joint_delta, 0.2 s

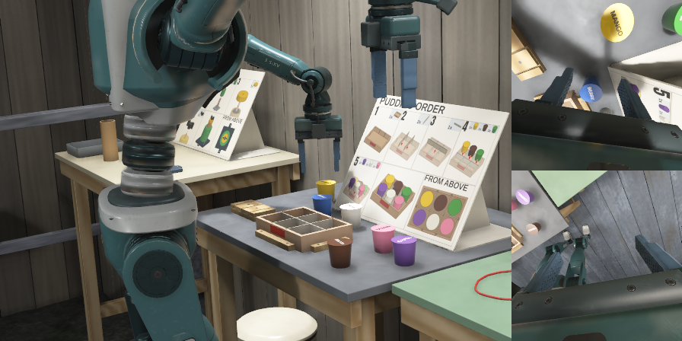R joints -11 114 21 122 -65 85 -142, 340 -339 1174, 0 0 -100, 0 -100 0, 110. L joints 79 67 -105 101 -100 66 -68, 416 358 907, 0 0 -100, 96 -26 0, 68. Torso joints 499. Base. Camera -132 -1571 1367, 19 96 -22, 98 -21 -6

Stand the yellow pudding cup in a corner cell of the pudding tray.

R500501500499500500500500 L491495511395543489316500 B500500500
